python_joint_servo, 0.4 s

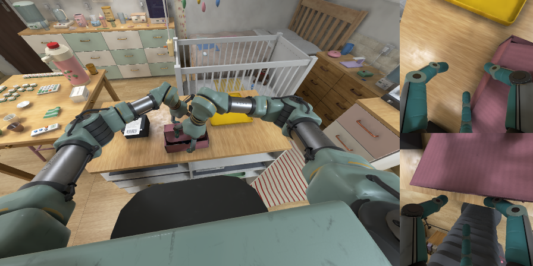R joints 70 26 -79 115 -138 97 -8, 438 -3 124, 8 31 -95, -43 -85 -32, 76, tips 0 -48 147, 37 24 146, -40 23 147. L joints 71 14 -80 73 -140 79 -89, 633 -4 70, 31 -25 -92, -58 -81 3, 78, tips 0 46 146, 40 -23 147, -41 -24 147. Torso joints 417. Base. Camera 100 -11 624, 59 -9 -80, -14 -99 0
right.servo_j([1.225, 0.452, -1.373, 1.999, -2.413, 1.689, -0.132])
right.gripper.move(0.076)
right.move_thumb(0.000, -0.048, 0.147)
right.move_index(0.037, 0.024, 0.146)
right.move_middle(-0.040, 0.023, 0.147)
left.servo_j([1.232, 0.238, -1.405, 1.267, -2.437, 1.374, -1.545])
left.gripper.move(0.078)
left.move_thumb(0.000, 0.046, 0.146)
left.move_index(0.040, -0.023, 0.147)
left.move_middle(-0.041, -0.024, 0.147)
torso.move(0.417)
base.move(0.000, 0.000, 0.000)

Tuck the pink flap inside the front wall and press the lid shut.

right.servo_j([0.975, 0.603, -1.111, 2.029, -2.248, 1.392, -0.142])
right.gripper.move(0.077)
right.move_thumb(0.000, -0.046, 0.147)
right.move_index(0.042, 0.022, 0.147)
left.servo_j([1.229, 0.239, -1.404, 1.268, -2.439, 1.373, -1.541])
left.gripper.move(0.077)
left.move_thumb(0.000, 0.046, 0.147)
left.move_middle(-0.042, -0.022, 0.146)
